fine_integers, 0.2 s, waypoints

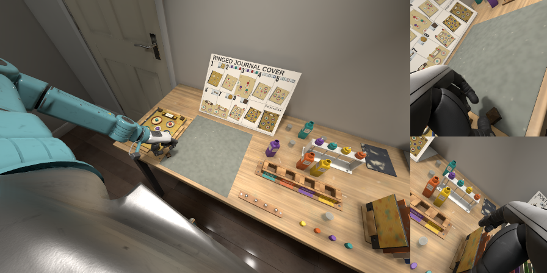R 400 -304 230, 0 0 -100, 100 0 0, 96, tips 15 -12 123, 21 106 124, 4 106 125. L 331 391 35, 0 0 -100, -92 40 0, 14, tips 18 -26 107, 17 -68 108, 6 -44 74. Base. Head 34 51. Camera 117 43 598, 52 35 -78, 56 -83 0
39987,-30434,22982,-22203,-22211,38,9600,1503,-1201,12308,2122,10562,12425,404,10632,12533,33145,39145,3510,17193,-26268,17,1415,1757,-2642,10656,1712,-6764,10792,608,-4352,7410,0,0,0,5944,8893

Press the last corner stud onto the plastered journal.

39991,-30431,22945,-22204,-22223,14,9600,1500,-1198,12309,2123,10560,12426,403,10630,12534,33176,38920,2810,16885,-26471,56,1422,1751,-2664,10654,1703,-6735,10790,627,-4368,7413,-4,2,0,5937,8893
